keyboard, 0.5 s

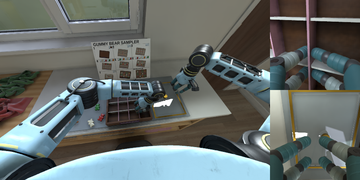R 251 434 302, -1 100 0, -99 -1 -14, 11, tips 19 -13 131, 19 14 131, -19 13 131, -19 -14 131. L 27 559 229, -35 94 -5, 93 35 11, 0, tips 18 2 125, 19 -13 132, -19 -13 133, -19 2 126. Base. Camera 593, 0 83 56, 100 0 0

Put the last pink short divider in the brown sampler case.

L> a9 r26 w3 l2 z4 thumb 0 2 0 index 0 -1 0 middle 0 -1 0 ring 0 3 0
